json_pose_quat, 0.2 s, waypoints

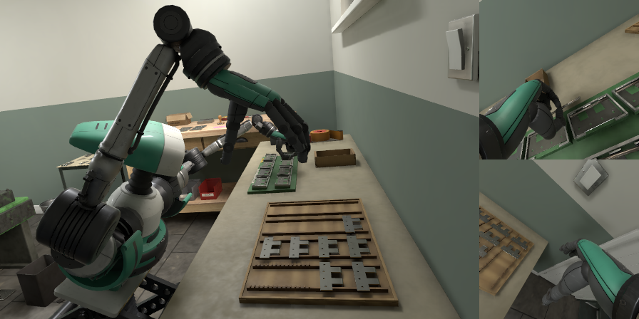R 554 -350 1174, -1 0 -100, 100 0 -1, 96, tips 15 -12 123, 21 106 124, 4 106 125, -13 107 122, -28 104 102. L 550 585 911, 16 -16 -97, -99 2 -17, 0, tips 18 -38 106, 19 -54 108, 7 -45 64, -10 -42 57, -22 -41 52. Base. Camera 621 -866 1304, -19 95 -25, 98 17 -13
{"right": {"position": [0.554, -0.350, 1.174], "rotation": [0.004, -0.707, -0.707, 0.002], "gripper": 0.096, "thumb": [0.015, -0.012, 0.123], "index": [0.021, 0.106, 0.124], "middle": [0.004, 0.106, 0.125], "ring": [-0.013, 0.107, 0.122], "little": [-0.028, 0.104, 0.102]}, "left": {"position": [0.550, 0.585, 0.911], "rotation": [0.001, -0.690, 0.714, -0.115], "gripper": 0.000, "thumb": [0.018, -0.038, 0.106], "index": [0.019, -0.054, 0.108], "middle": [0.007, -0.045, 0.064], "ring": [-0.010, -0.042, 0.057], "little": [-0.022, -0.041, 0.052]}, "base": [0.000, 0.000, 0.000]}

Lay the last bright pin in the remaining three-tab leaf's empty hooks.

{"left": {"position": [0.548, 0.632, 0.910], "rotation": [-0.002, -0.691, 0.714, -0.113], "thumb": [0.018, -0.041, 0.104], "index": [0.020, -0.050, 0.106], "middle": [0.007, -0.044, 0.064], "little": [-0.021, -0.041, 0.052]}}
